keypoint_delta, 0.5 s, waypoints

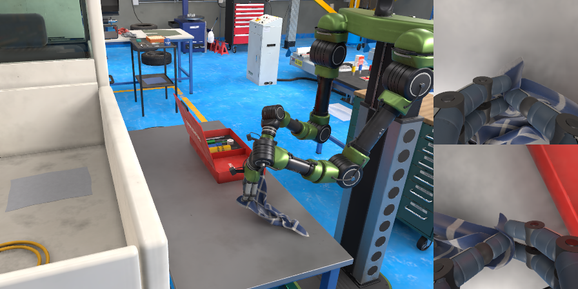R 185 769 1376, -28 96 -5, 3 6 100, 0, tips 0 -5 141, 12 7 145, -12 7 144. L 125 773 1143, -13 99 -1, -15 -1 99, 0, tips 0 8 145, 12 -3 146, -12 -3 146. Base. Camera 1703, 1 44 90, 100 -2 0

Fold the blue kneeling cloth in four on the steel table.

R419418458468486484468489483t500516492i500485493m500484492 L471417453449487489455489491t500473484i500521488m500520489 B500500500
